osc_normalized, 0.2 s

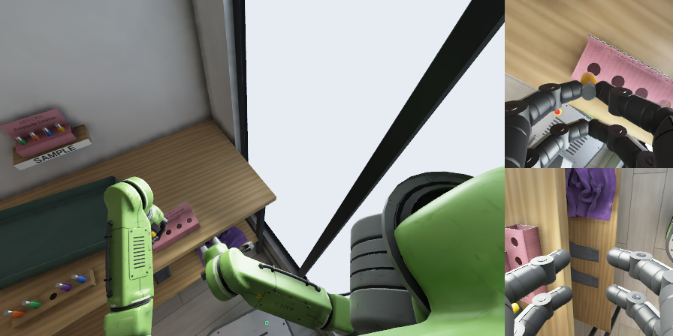R 326 -11 115, 44 9 -89, -88 -17 -45, 30, tips 19 -23 146, 18 23 147, -18 23 146, -18 -23 147. L 470 145 132, 13 12 -98, 59 -80 -1, 8, tips 18 11 146, 18 -12 146, -18 -5 143, -18 5 143. Base. Camera 100 -30 808, 56 -25 -79, -40 -92 0

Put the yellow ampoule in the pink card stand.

[0.000, 0.000, 0.000, 0.000, 0.000, 0.000, 0.52, 0.000, 0.000, 0.000, 0.000, 0.000, 0.000, 0.000, 0.000, 0.000, 0.000, 0.000, 0.000, 0.085, -0.284, -0.032, 0.000, 0.000, 0.000, 1.00, 0.000, 0.000, 0.000, 0.000, 0.000, 0.000, 0.000, 0.000, 0.000, 0.000, 0.000, 0.000, 0.000, 0.000, 0.000]
